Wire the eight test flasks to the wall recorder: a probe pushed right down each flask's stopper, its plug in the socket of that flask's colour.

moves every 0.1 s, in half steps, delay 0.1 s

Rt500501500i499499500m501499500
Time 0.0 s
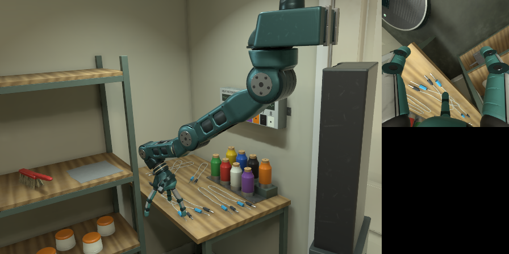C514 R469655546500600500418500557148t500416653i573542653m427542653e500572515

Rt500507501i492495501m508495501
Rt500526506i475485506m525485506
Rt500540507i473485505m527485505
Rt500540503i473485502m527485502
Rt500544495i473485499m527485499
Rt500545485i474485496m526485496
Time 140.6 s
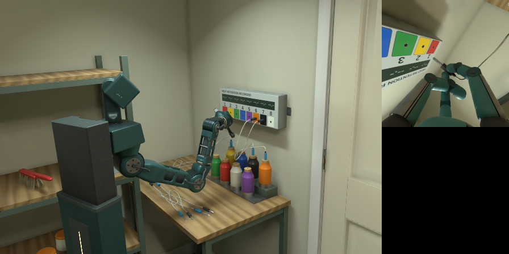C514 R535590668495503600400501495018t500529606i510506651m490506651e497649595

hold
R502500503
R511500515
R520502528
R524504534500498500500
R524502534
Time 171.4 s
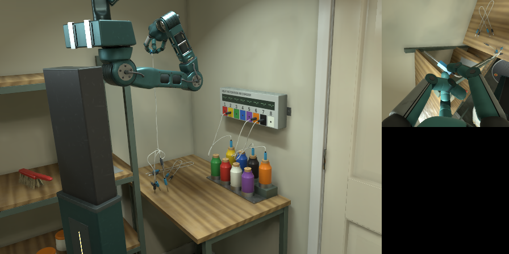C514 R456500641458568561509569429019t500529606i511506652m490506652e500535607

R529500490500510500500
R539500487500512500500
R545500486500514500500
R550500483500516500500
R556500482500518500500
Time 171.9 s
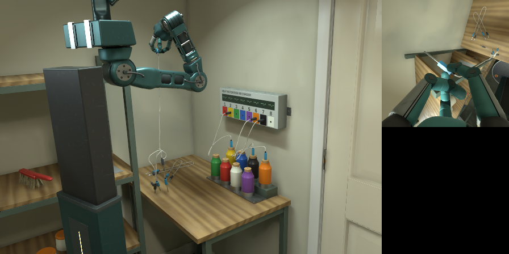C514 R465500638465568565501570428019t500529606i511506652m490506652e505536598

R560500480500520500500
R564500479500520500500
R566498478500520500500
R565498477500520500500
R563500478499520498500
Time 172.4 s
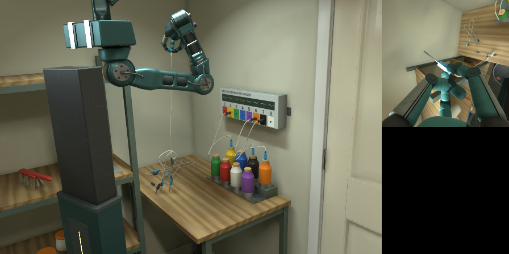C514 R482500633477567570488570429019t500529606i511506652m490506652e511537585

R562500479499522498500
R560500480500520500500
R558500481500518500500
R554500481500518500500
R546498483500516500500
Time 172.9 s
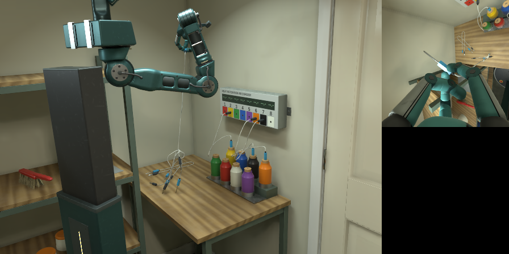C514 R499500627490568573476570432019t500529606i511506652m490506652e514538575

R538498485500514500500
R531500489499510498500
R523500492499508498500
R514500497
R506500499500502500500
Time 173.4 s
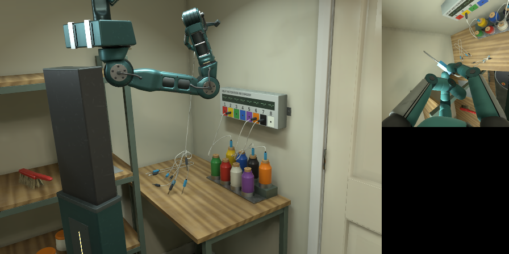C514 R508500624498568574469570435019t500529606i511506652m490506652e515538572

hold
hold
hold
hold
hold
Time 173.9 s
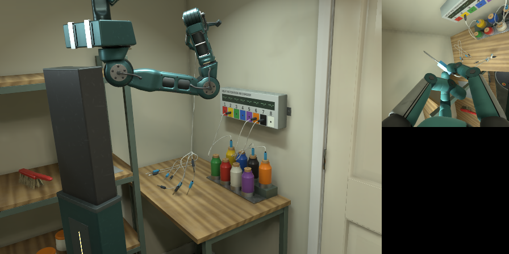C514 R508500624498568574469570435019t500529606i511506652m490506652e515538572

hold
hold
R470512480
R453528470
R509548504
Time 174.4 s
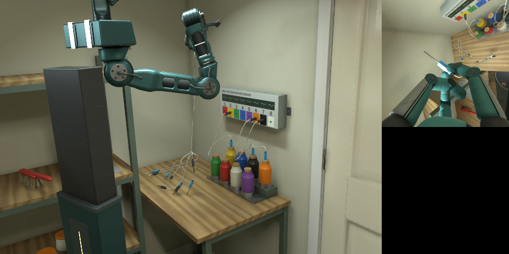C514 R505502621498568574469570435019t500529606i511506652m490506652e515540569

R569550544
R547500533
R493444500
R477442483
R485474486
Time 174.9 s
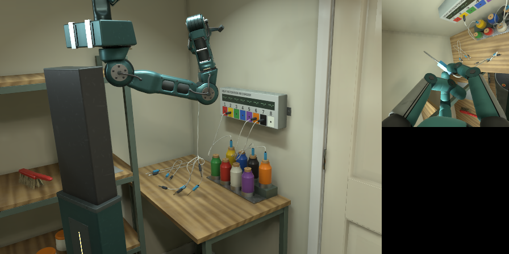C514 R510501625498568573469569435019t500529606i511506652m490506652e515539572

R493494492
hold
hold
hold
hold
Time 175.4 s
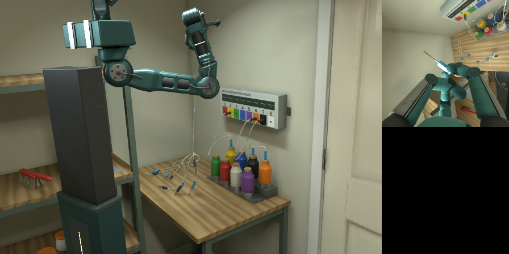C514 R508500624498568574469569435019t500529606i511506652m490506652e515538572

hold
hold
hold
hold
hold
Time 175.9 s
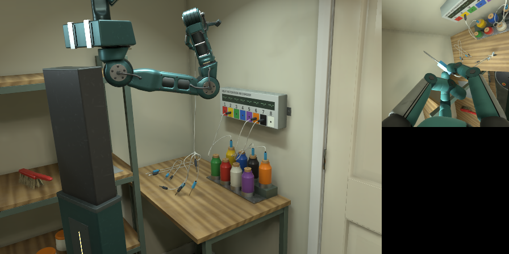C514 R508500623498568574469570435019t500529606i511506652m490506652e515538572

hold
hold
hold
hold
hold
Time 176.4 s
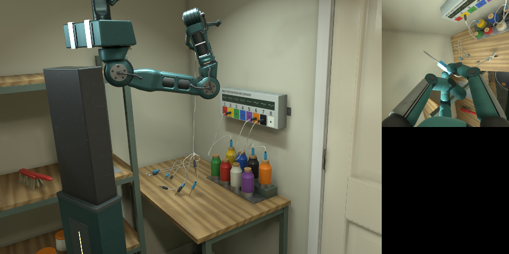C514 R508500623498568574469570435019t500529606i511506652m490506652e515538572

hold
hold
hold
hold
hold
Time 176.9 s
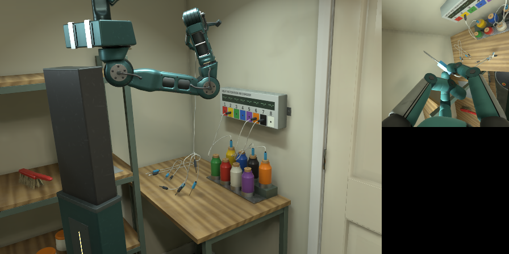C514 R508500624498568574469570435019t500529606i511506652m490506652e515538572

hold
R510508494501504509500
R523516484503510517500
R536526475504516523500
R544532468507520528500
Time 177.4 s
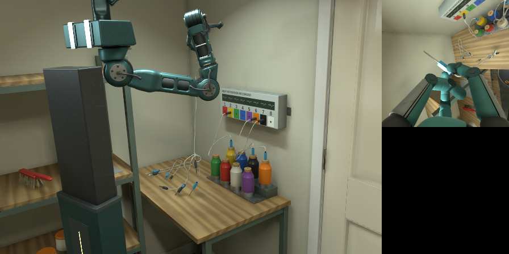C514 R511502622496567575460567438019t500529606i511506652m490506652e514542567

R550538462508524534500
R552544461507526537500
R552548461509526536500
R550550462510526538500
R547552462510526538500
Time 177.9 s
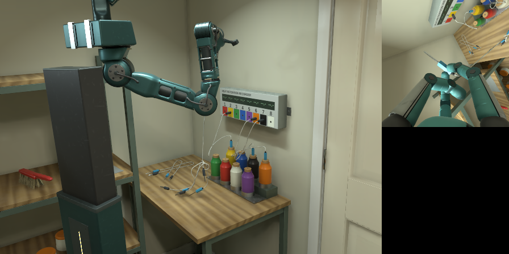C514 R525514612493558581428554456019t500529606i511506652m490506652e510557556

R545556463511526535500
R544560464511526535500
R541564467511524535500
R536566470511524535500
R534568471511524535500
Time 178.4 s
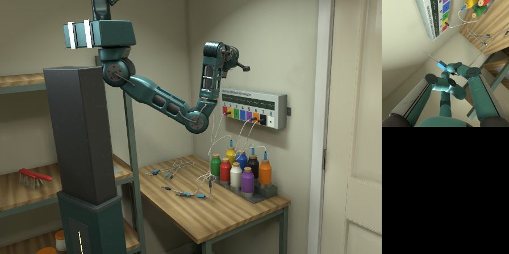C514 R537529602495547588406529480019t500529606i511506652m490506652e500571549

R531570473510526533500
R528572472510526533500
R525572474510524533500
R523574475510524533500
R521578476510526533500
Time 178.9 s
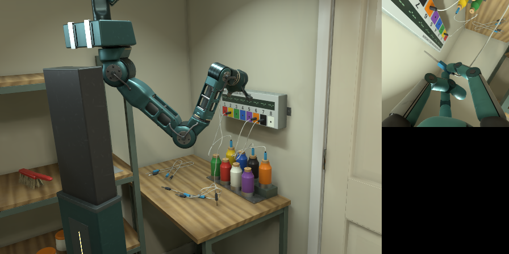C514 R545548595502536593400498503019t500529606i511506652m490506652e488583547

R518580476511528535500
R515584478510530538500
R514592480511530540500
R512598489510532542500
R510602497510534542500
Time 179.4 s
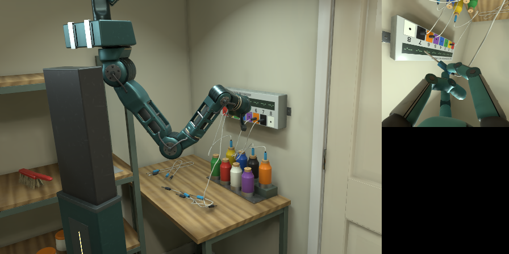C514 R550571589516529594411462527019t500529606i511506652m490506652e475593548

R508604514509536543500
R505604529507536544500
R500598544507534544500
R492590555506534543500
R484574569507534540500
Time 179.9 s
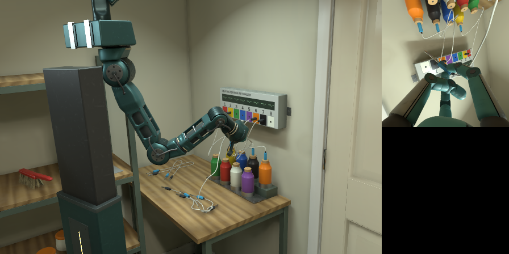C514 R551598595534531589446429546019t500529606i511506652m490506652e463598555

R476558578509534536500
R467540583510534533500
R461526585512532532500
R457512587513532531500
R457506587512532530500
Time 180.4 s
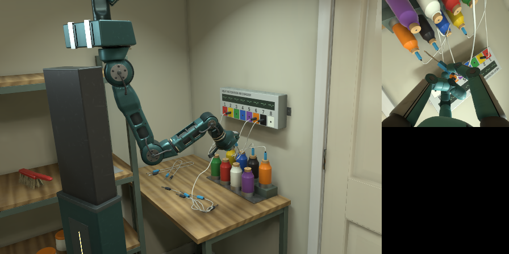C514 R544611617549537579487414548019t500529606i511506652m490506652e455601563

R459500586514534529500
R463494584513534527500
R468492581513538527500
R477490577512538525500
R508484574508532518500
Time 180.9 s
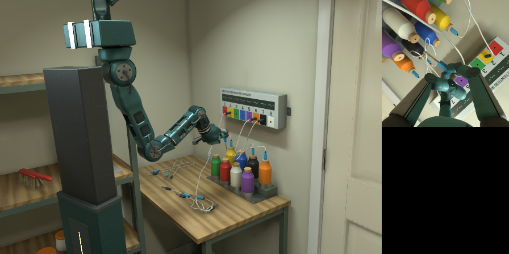C514 R535611639563542565523410536019t500529606i511506652m490506652e455599574

R544482569506522510500
R574486566503512505500
R589496559
R581514546
R563530533
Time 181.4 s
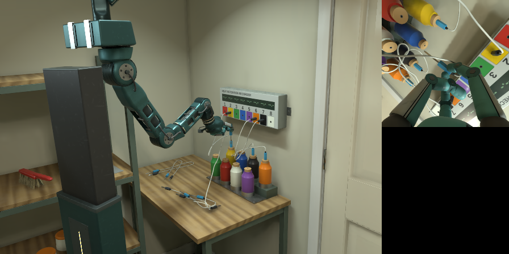C514 R550608656569545557534410528019t500529606i511506652m490506652e471588588

R539536519
R520532511
R509520504
R503506501
hold
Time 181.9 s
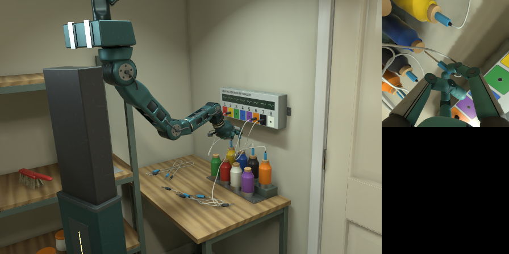C514 R558615661569545557534410529019t500529606i511506652m490506652e475584591

hold
hold
hold
hold
hold
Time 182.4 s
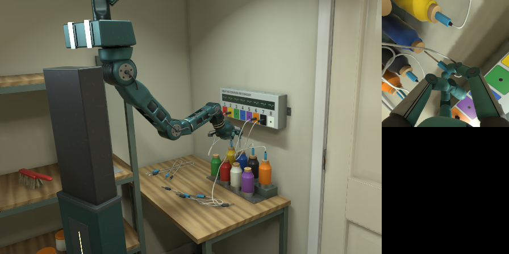C514 R558615661569545557534410529019t500529606i511506652m490506652e474584591

hold
R500500500501500502500
hold
R502502499
R502506499
R502510499
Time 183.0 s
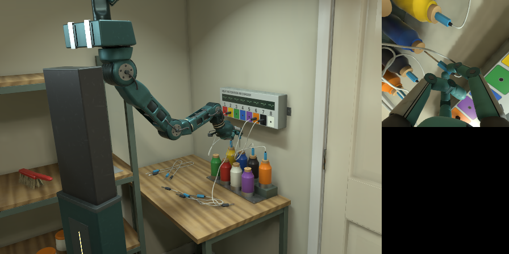C514 R558616660569545557535411528019t500529606i511506652m490506652e475584591

R499510498
R499512498
R502510499
R504510500
R508508502501500497500
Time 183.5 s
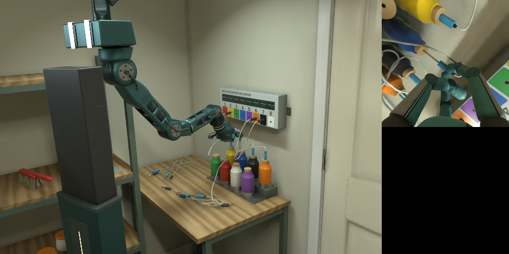C514 R558619660569545557535411528019t500529606i511506652m490506652e475585590

R508508502
R507508500500500500500
R504508500
R502510499
R500512500
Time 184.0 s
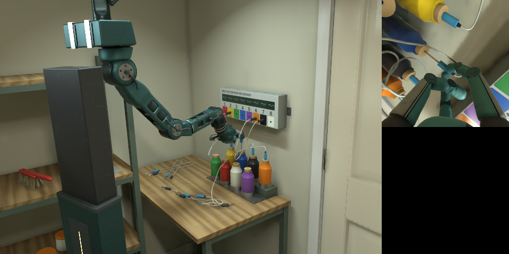C514 R560621661569544558534410528019t500529606i511506652m490506652e476584591

R498512501
R498512501
R499512498
R499512498
R499512498
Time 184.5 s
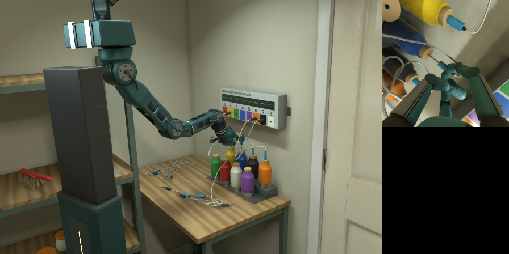C514 R560624661569544558534410528019t500529606i511506652m490506652e475584590

R498510501
hold
hold
R500504500
hold
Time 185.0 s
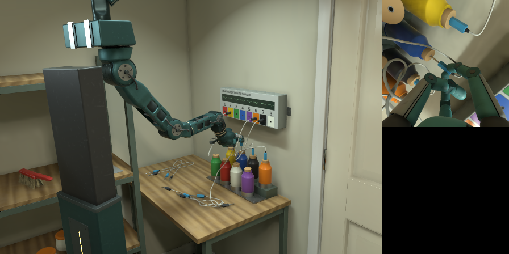C514 R560625661569544558534410528019t500529606i511506652m490506652e475584590

hold
Ri489494493m512493492
Ri512507500m488507500
Ri511506498m489506498
Ri511506498m489506498
Ri505503501m495503501
Ri499499502m501499502
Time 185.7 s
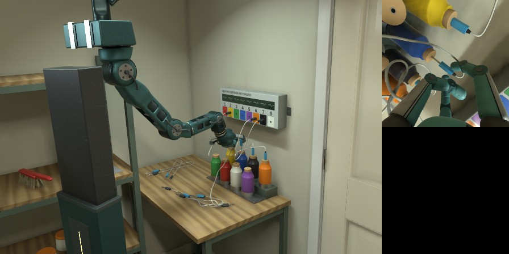C514 R560626661569544557534410528034t500529606i520512650m480512650e475584590

Ri497498502m503498502
Ri496498501m504498501
hold
hold
hold
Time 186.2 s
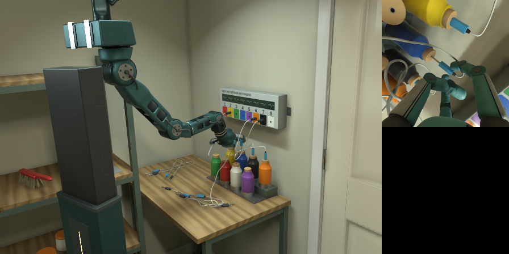C514 R560626661569544557534410528030t500529606i518510652m483510652e475584590

hold
R501486502
R502472503
R506474506
R507484508
hold
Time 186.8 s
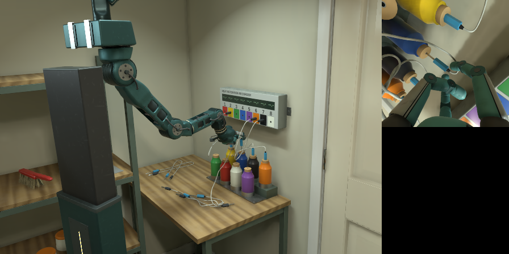C514 R561622661569544557534410528029t500529606i517510652m483510652e476583591

hold
hold
hold
Ri485491496m515491496
Ri483490493m517490493
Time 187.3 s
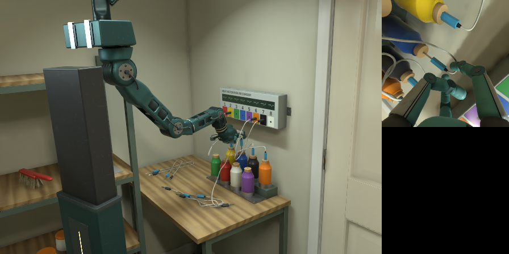C514 R561621662569544557534410528029t500529606i517510652m483510652e477583592

Ri485491494m515491494
R500500500i487492493m513492493
Ri481489488m518490489
hold
hold
